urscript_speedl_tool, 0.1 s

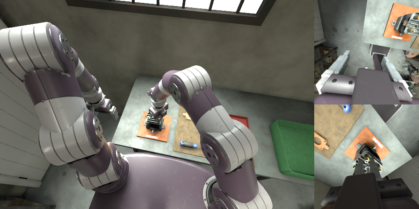R 8 732 392, 0 100 0, -74 0 -67, 20. L -249 628 346, 0 100 0, 98 0 -21, 94. Base. Camera 1717, 0 84 55, 100 0 0

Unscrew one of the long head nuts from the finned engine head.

speedl(in_tool([0.003, 0.006, 0.011, 0.00, 0.00, 0.00]), a=5) # right
rq_move(200) # right
speedl(in_tool([0.000, 0.000, 0.000, 0.00, 0.00, 0.00]), a=5) # left
rq_move(0) # left
set_base([0.000, 0.000, 0.00])
